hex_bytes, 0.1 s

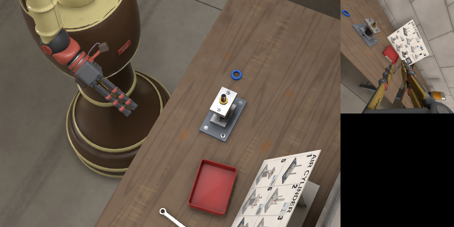R -239 1473 737, 68 56 -48, 16 -74 -65, 25. Camera 1767, -7 90 43, 100 8 0

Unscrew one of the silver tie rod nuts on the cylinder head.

88181B88E8A6825680D7B
